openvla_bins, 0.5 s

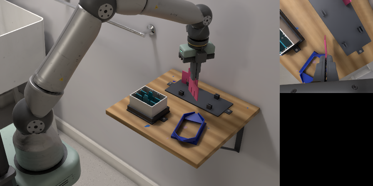R 190 -59 1383, 0 82 57, 96 -17 24, 2. Base. Camera 899, 0 -82 -57

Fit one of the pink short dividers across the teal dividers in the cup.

88 121 118 127 186 168 0 128 128 128
